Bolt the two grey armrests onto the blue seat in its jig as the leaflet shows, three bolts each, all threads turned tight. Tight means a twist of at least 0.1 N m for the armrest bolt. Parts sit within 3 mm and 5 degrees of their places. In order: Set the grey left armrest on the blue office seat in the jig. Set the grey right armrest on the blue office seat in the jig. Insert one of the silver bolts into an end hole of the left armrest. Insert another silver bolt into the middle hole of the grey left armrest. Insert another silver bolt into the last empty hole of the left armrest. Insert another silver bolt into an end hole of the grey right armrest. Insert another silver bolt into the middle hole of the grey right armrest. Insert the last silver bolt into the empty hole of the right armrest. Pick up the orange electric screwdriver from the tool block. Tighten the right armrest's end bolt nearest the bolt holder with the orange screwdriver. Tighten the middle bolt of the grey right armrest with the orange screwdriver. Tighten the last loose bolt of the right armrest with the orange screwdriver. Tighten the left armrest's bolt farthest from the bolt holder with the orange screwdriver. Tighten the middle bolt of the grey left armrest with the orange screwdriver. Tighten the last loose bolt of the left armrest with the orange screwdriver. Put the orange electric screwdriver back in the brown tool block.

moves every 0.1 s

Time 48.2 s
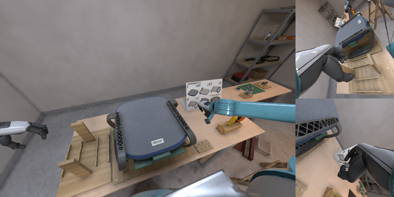C542 R592628354535593513474497597008t518531606i518563607m506544574e627549278 L381604296500600500424500434050t515486624i521421625m504421625e367551212 E483541

R516534477500515508500
R514541474499512511500
R512544472498510512500
R511545471498508513500
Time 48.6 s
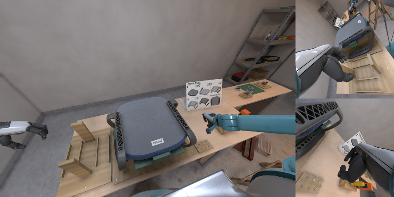C542 R598644343523597506493496600008t518531606i518563607m506544574e627550277 L381604296500600500424500434050t515486624i521421625m504421625e367551212 E483541

R510545471498507513500
R510546473497507513500
R508548476498507511500
R506549481498505509500e489525515
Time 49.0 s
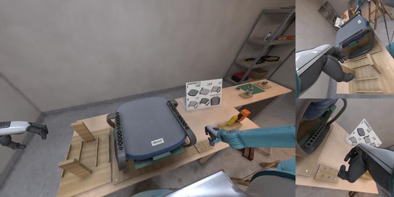C542 R601665331506600501504499600008t518531606i518563607m506544574e626556279 L381604296500600500424500434050t515486624i521421625m504421625e367551212 E483541

R504550488499503506500e485530517
R502545496500502503500e484534513
R501537496e486530508
R500524499
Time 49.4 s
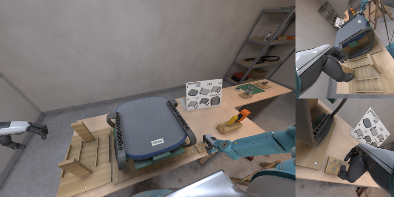C542 R602684327500600500507500600008t518530606i518563607m506544574e620569284 L381604296500600500424500434050t515486624i521421625m504421625e367551212 E483541

R500511500
hold
hold
R500508501
